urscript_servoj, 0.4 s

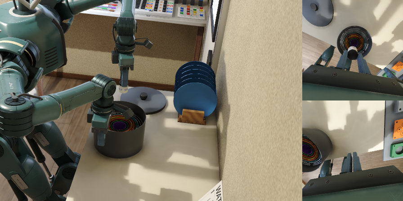R joints 115 69 -117 129 -85 82 -122, 343 -270 184, -1 0 -100, 0 -100 0, 5. L joints 113 10 -97 97 -68 85 -80, 379 -35 274, 1 1 -100, 25 -97 -1, 30. Torso joints 410. Base. Camera 518 -1336 1081, -2 83 -56, 99 8 8
servoj([2.0081, 1.1995, -2.0364, 2.2560, -1.4798, 1.4380, -2.1312]) # right
rq_move(244) # right
servoj([1.9675, 0.1673, -1.6875, 1.6995, -1.1954, 1.4859, -1.3930]) # left
rq_move(184) # left
set_torso([0.410])
set_base([0.000, 0.000, 0.0000])

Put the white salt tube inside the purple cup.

servoj([2.0082, 1.2011, -2.0366, 2.2565, -1.4800, 1.4375, -2.1322]) # right
rq_move(238) # right
servoj([1.8122, 0.1148, -1.7761, 1.7265, -1.3646, 1.3674, -1.5635]) # left
rq_move(196) # left
set_base([0.000, 0.000, 0.0001])
